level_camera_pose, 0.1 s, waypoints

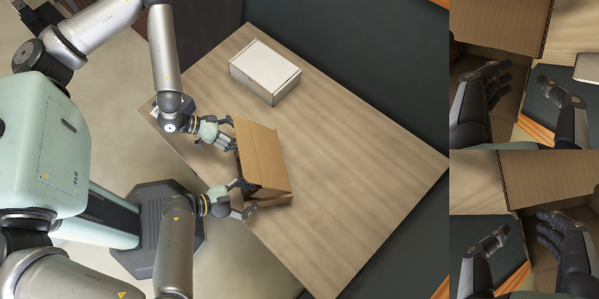R -15 854 215, 83 50 25, -21 -14 97, 40, tips 0 -30 145, 23 27 146, 0 28 147, -23 28 147. L -44 851 422, 87 48 -2, -6 15 99, 39, tips 0 30 145, 23 -27 147, 0 -27 147, -23 -28 146. Base. Camera 967, -10 91 40, 99 11 0
R496714304583550525479486597040t500500500i500500500m500500500r500500500 L489713356587548498494515599039t500500500i500500500m500500500r500500500 B500500500

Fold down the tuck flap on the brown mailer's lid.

R496714304583550525480485597042t500499500i500502500m500502500r500502500 L489713356587548498494515599043t500502500i500498500m500498500r500498500
